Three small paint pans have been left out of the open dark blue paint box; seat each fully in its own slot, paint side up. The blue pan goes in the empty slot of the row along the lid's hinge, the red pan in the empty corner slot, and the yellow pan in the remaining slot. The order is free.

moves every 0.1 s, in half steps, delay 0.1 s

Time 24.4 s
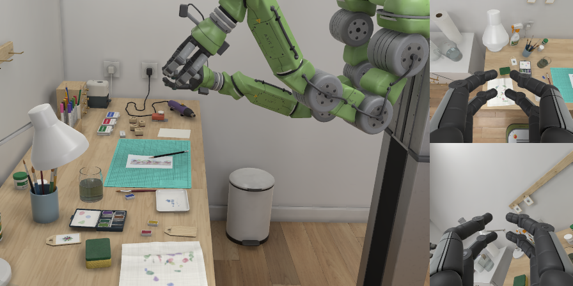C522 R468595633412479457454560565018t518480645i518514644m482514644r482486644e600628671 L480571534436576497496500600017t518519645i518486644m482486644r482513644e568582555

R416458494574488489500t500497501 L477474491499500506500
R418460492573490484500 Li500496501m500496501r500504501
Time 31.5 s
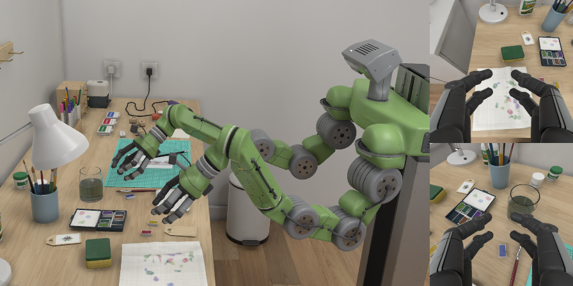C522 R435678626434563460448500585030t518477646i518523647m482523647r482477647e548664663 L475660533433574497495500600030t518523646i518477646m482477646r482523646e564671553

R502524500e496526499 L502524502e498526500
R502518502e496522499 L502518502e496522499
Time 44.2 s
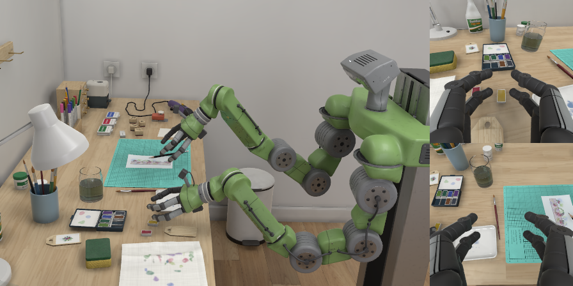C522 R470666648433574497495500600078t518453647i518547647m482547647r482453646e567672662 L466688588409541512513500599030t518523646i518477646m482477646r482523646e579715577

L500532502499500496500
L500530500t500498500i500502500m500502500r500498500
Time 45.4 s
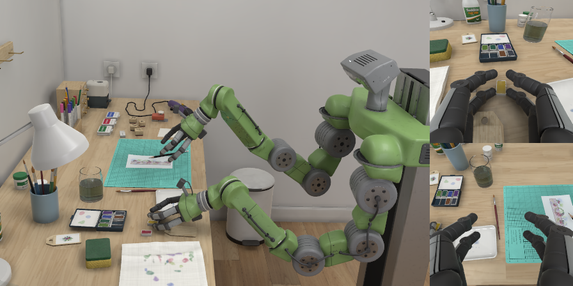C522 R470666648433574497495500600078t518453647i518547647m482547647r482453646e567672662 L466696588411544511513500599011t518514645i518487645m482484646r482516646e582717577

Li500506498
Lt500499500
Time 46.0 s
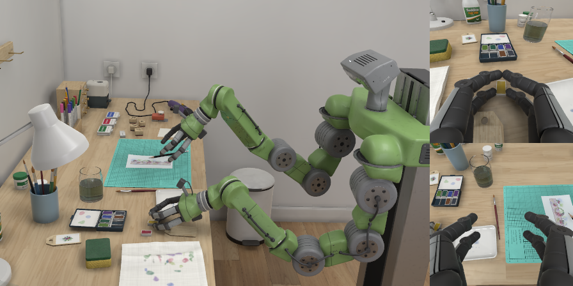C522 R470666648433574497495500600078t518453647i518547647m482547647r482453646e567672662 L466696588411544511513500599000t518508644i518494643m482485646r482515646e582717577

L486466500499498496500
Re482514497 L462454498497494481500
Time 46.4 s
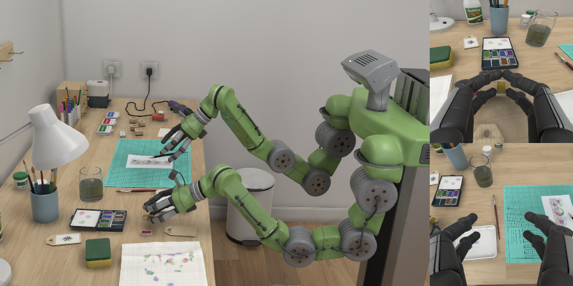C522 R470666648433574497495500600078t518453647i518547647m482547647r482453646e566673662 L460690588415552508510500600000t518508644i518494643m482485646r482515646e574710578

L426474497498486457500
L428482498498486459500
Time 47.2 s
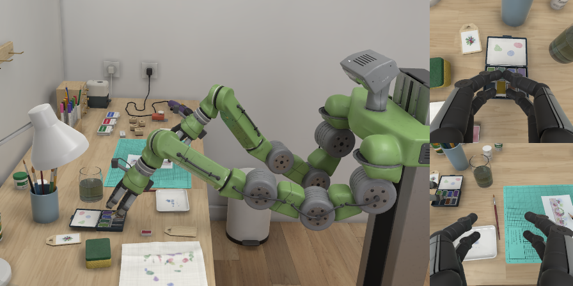C522 R470666648433574497495500600078t518453647i518547647m482547647r482453646e565674662 L436688586444583498496500600000t518508644i518494643m482485646r482515646e543665582

hold
L502500500
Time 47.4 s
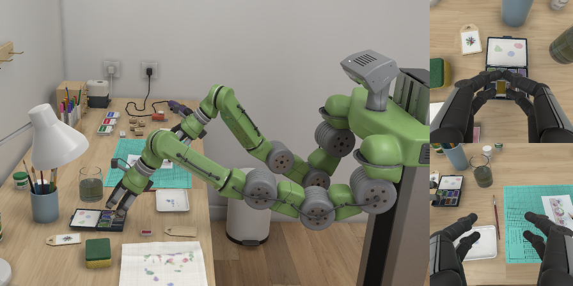C522 R470666648433574497495500600078t518453647i518547647m482547647r482453646e565674662 L435688586444583498496500600000t518508644i518494643m482485646r482515646e543665581

L502502500
L504508501500502500500
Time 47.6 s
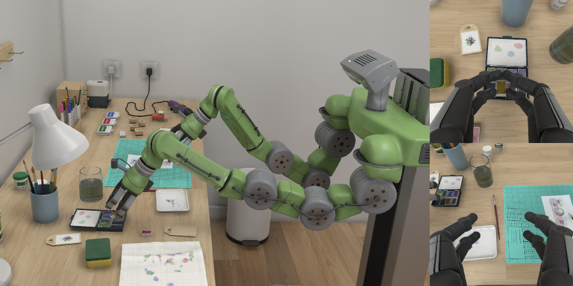C522 R470666648433574497495500600078t518453647i518547647m482547647r482453646e565674662 L435688586444582498496500600000t518508644i518494643m482485646r482515646e543665581

L504514501
L502516498
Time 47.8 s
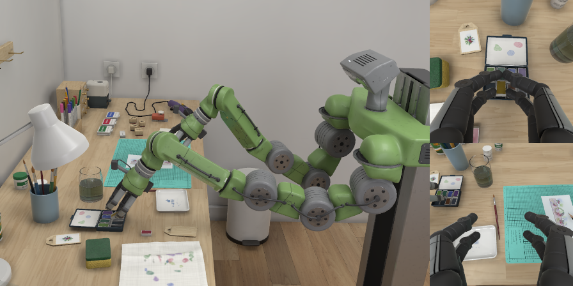C522 R470666648433574497495500600078t518453647i518547647m482547647r482453646e565674662 L436690586444583499497499600000t518508644i518494643m482485646r482515646e543666581

L502514498
L504512501
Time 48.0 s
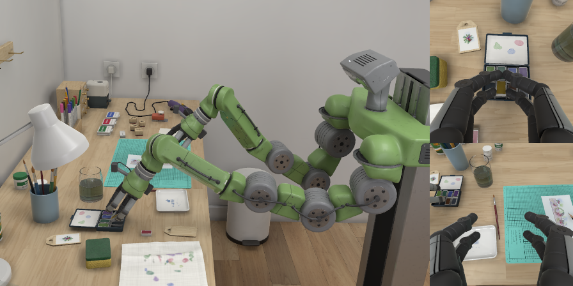C522 R470666648433574497495500600078t518453647i518547647m482547647r482453646e565674662 L436692586444583499497500600000t518508644i518494643m482485646r482515646e543667581

L504506501500502500500
L502502500
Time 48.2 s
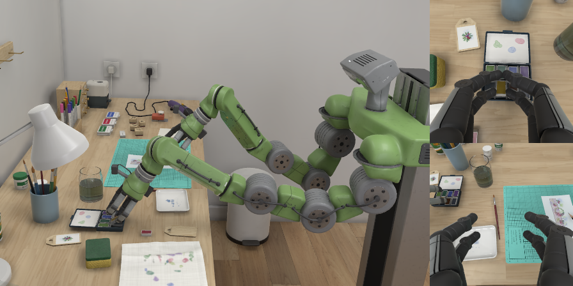C522 R470666648433574497495500600078t518453647i518547647m482547647r482453646e565674662 L436693586444583499497500600000t518508644i518494643m482485646r482515646e543669581

hold
hold
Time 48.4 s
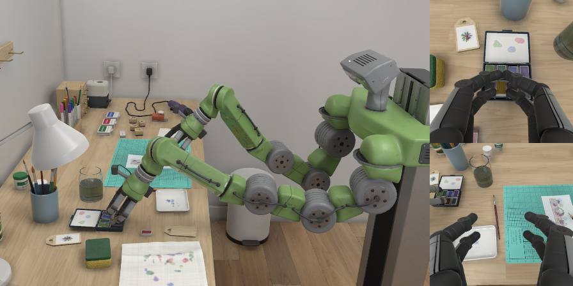C522 R470666648433574497495500600078t518453647i518547647m482547647r482453646e565674662 L436693586444583499498500600000t518508644i518494643m482485646r482515646e543669581

hold
Lt500501500i500499500m500508497r500492497
Lt500507501i500492502m500501499r500499499
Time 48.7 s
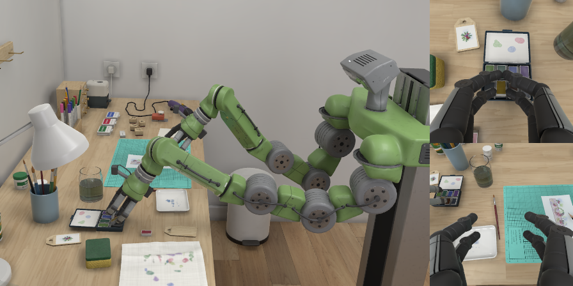C522 R470666648433574497495500600078t518453647i518547647m482547647r482453646e565674662 L436693586444583499498500600000t518508644i518494643m482485646r482515646e543669581

Lt500513502i500485503m500494500r500506500
Lt500513502i500485503m500492501r500507501
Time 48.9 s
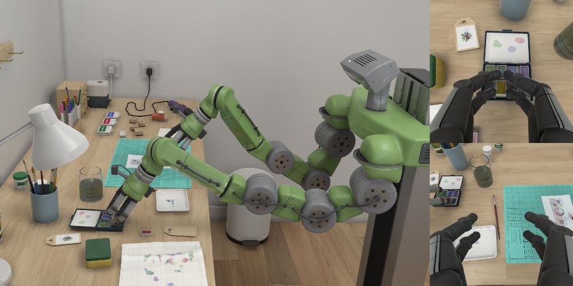C522 R470666648433574497495500600078t518453647i518547647m482547647r482453646e565674662 L436693586444583499498500600007t518512645i518490644m482484646r482516646e543669581

Lt500508501m500492501r500508501
Lm500496500r500504500
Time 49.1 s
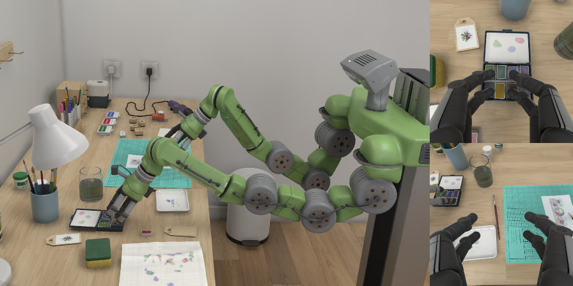C522 R470666648433574497495500600078t518453647i518547647m482547647r482453646e565674662 L436693586444583499498500600025t518521646i518480646m482479646r482521647e543669581

Lm500499500
hold
hold
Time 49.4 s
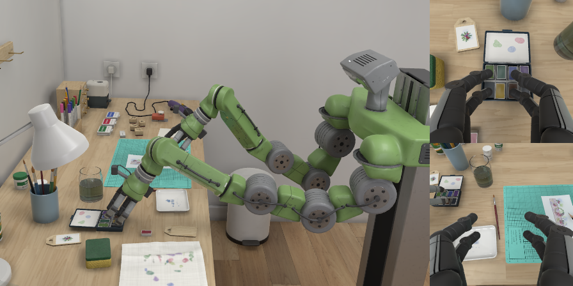C522 R470666648433574497495500600078t518453647i518547647m482547647r482453646e565674662 L436693586444583499498500600030t518523646i518477647m482477647r482523646e543669581

hold
hold
L504498501
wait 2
L508482497500500502500
L517464492499498506500
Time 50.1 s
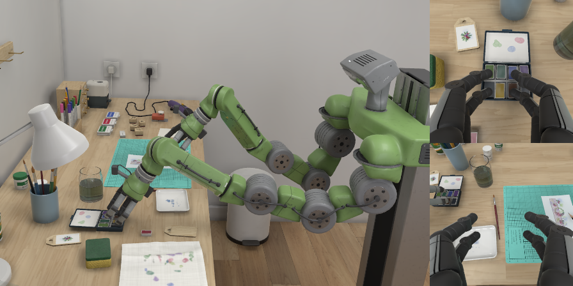C522 R470666648433574497495500600078t518453647i518547647m482547647r482453646e565674662 L436693586444583499498500600030t518523646i518477647m482477647r482523646e543669581

L539458483499498520500
L560460474499498532500
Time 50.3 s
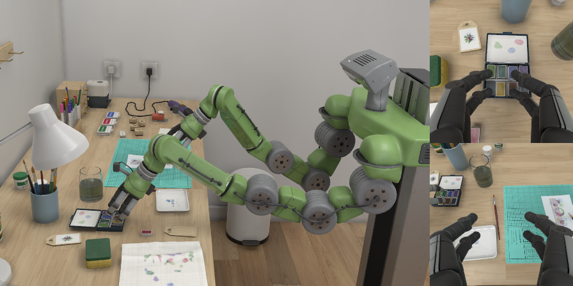C522 R470666648433574497495500600078t518453647i518547647m482547647r482453646e565674662 L437690585442581499497500600030t518523646i518477647m482477647r482523646e544670581

L576476467498498542500
L582488463497498546500
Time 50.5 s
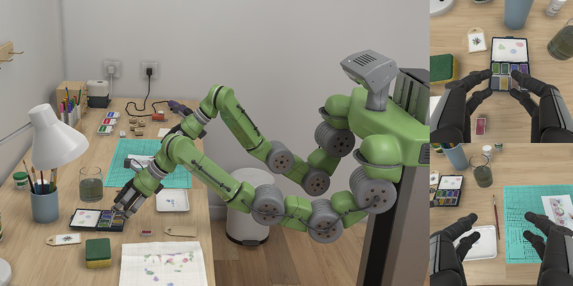C522 R470666648433574497495500600078t518453647i518547647m482547647r482453646e565674662 L443685583433574498497499600030t518523646i518477647m482477647r482523646e551680580

L578504467498498542500
L569514470499498536500
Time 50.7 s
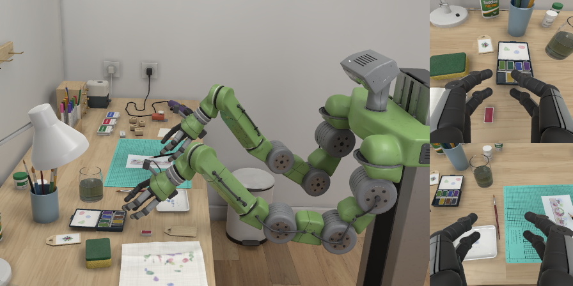C522 R470666648433574497495500600078t518453647i518547647m482547647r482453646e565674662 L451683579421561497496500600030t518523646i518477647m482477647r482523646e561694578

L550522479499500524500
L530524486498500514500
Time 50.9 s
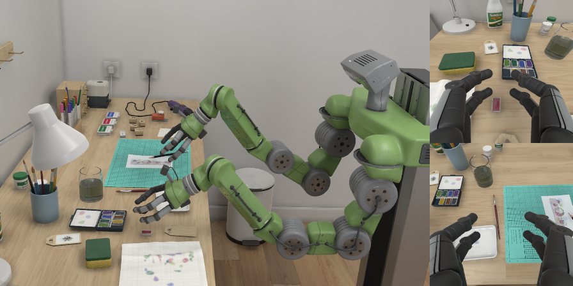C522 R470666648433574497495500600078t518453647i518547647m482547647r482453646e565674662 L459684576413549496496500600030t518523646i518477647m482477647r482523646e571705576

L515516494
hold
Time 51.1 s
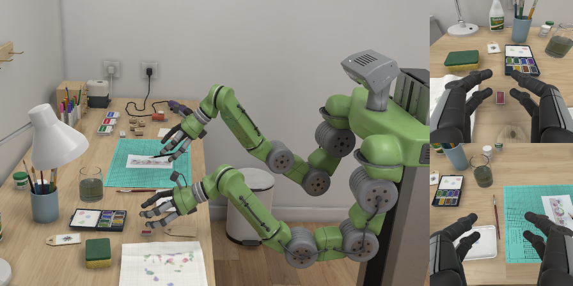C522 R470666648433574497495500600078t518453647i518547647m482547647r482453646e565674662 L462687574410544496496500600030t518523646i518477647m482477647r482523646e576710576

Le484520500
hold
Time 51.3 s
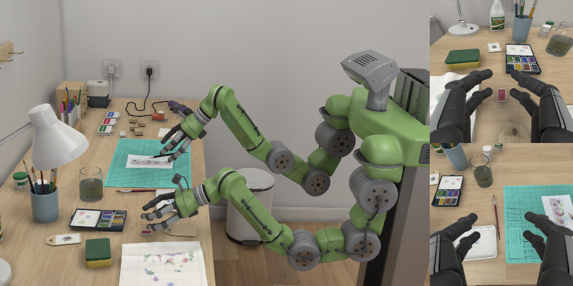C522 R470666648433574497495500600078t518453647i518547647m482547647r482453646e565674662 L463688574410544496496500600030t518523646i518477647m482477647r482523646e577711576

hold
L502512500t500498500i500502500m500502500r500498500
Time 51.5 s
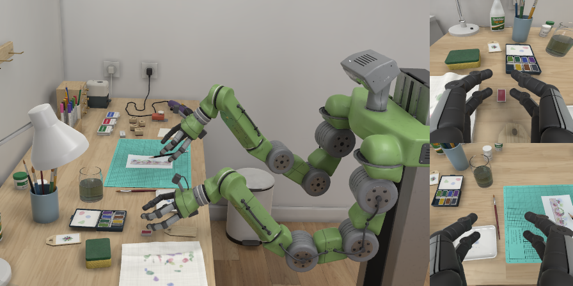C522 R470666648433574497495500600078t518453647i518547647m482547647r482453646e565674662 L463688574410544496496500600030t518523646i518477647m482477647r482523646e576713576

L502526502i500504499m500504499r500497499
L500532502t500494499i500509498m500509498r500492498
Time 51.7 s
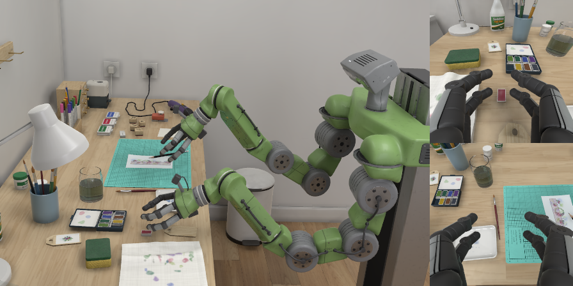C522 R470666648433574497495500600078t518453647i518547647m482547647r482453646e565674662 L463689574410544496496500600029t518523646i518478647m482477647r482523646e576713576

L500532502t500499500i500501500m500501500r500500501
L502524500t500497499i500504499m500504499r500496499
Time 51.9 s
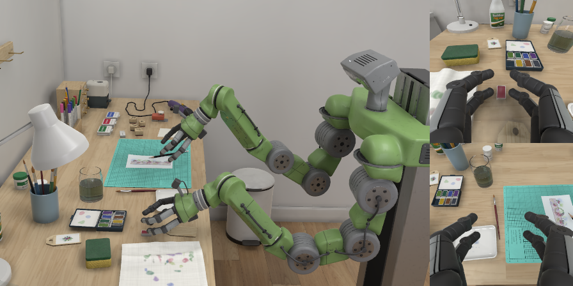C522 R470666648433574497495500600078t518453647i518547647m482547647r482453646e565674662 L463692574410544496496500600023t518520646i518481646m482481646r482520645e577715576

L502514500t500499500i500500501m500500501r500500501
L502508500t500496501i500503501m500503501r500496501
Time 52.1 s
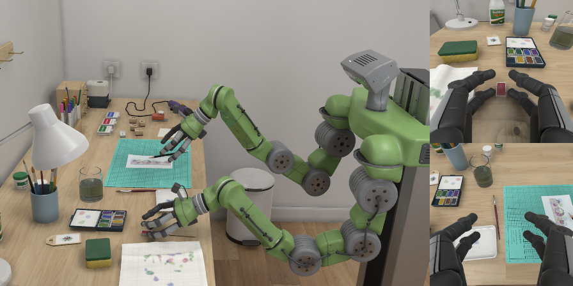C522 R470666648433574497495500600078t518453647i518547647m482547647r482453646e565674662 L463695574410544496496500600021t518519646i518482646m482482646r482519646e579716576

Lt500497501i500503501m500503501
L502500500t500496500i500504500m500504500r500496500
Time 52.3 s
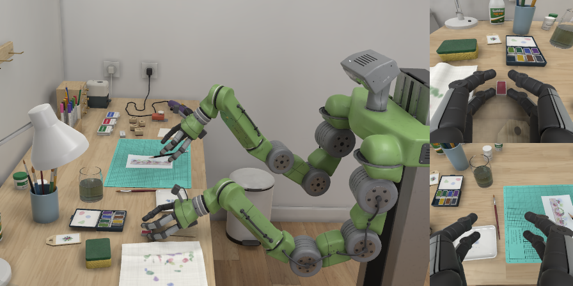C522 R470666648433574497495500600078t518453647i518547647m482547647r482453646e565674662 L463696574410544496496500600018t518517646i518483646m482483646r482518646e579717576

Lt500499500i500501500m500501500r500498500
Lt500496499i500505498m500506498r500493498
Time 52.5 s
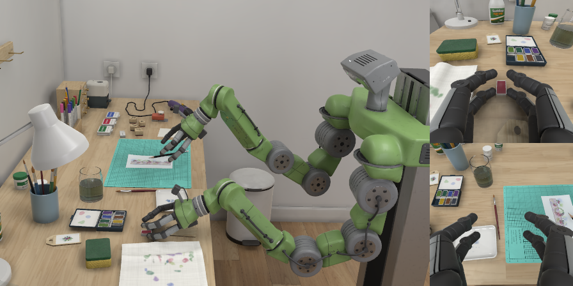C522 R470666648433574497495500600078t518453647i518547647m482547647r482453646e565674662 L463696574410544496496500600013t518515647i518486647m482484647r482517647e579717576

Lt500494498i500509497m500510496r500489496
Li500508497
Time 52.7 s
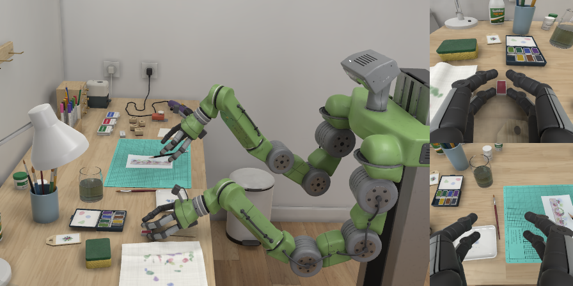C522 R470666648433574497495500600078t518453647i518547647m482547647r482453646e565674662 L463696574410544496496500600011t518514646i518487646m482484647r482517647e579717576

Lt500495498i500507498m500511496r500488496
L500498500t500498499i500503499
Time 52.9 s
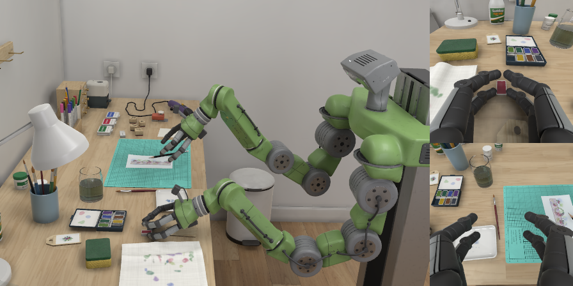C522 R470666648433574497495500600078t518453647i518547647m482547647r482453646e565674662 L463696574410544496496500600000t518509645i518493644m482485646r482516647e579717576

L496486499i500502499
L490470503501500496500
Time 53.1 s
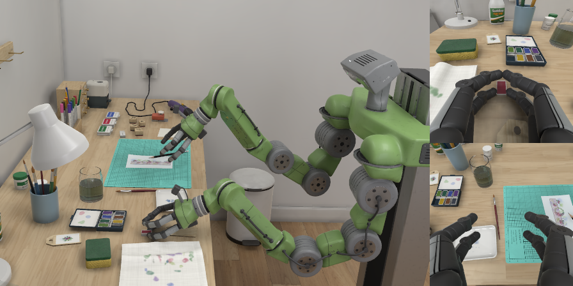C522 R470666648433574497495500600078t518453647i518547647m482547647r482453646e565674662 L463696574410544496496500600000t518508644i518495644m482486646r482516647e579717576

L469456508501502482500e429444502
L446448510501502466500e394406503
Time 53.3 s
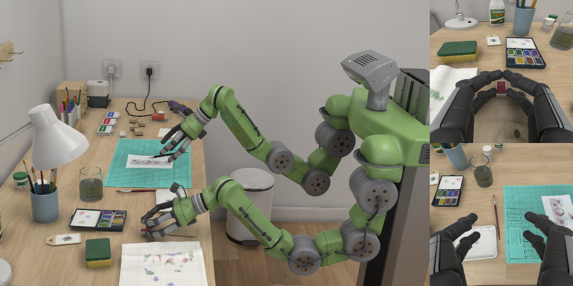C522 R470666648433574497495500600078t518453647i518547647m482547647r482453646e565674662 L461694574411545496495500600000t518509644i518495644m482485646r482516647e577715576

L433456513502504458500
L431470516502504456500
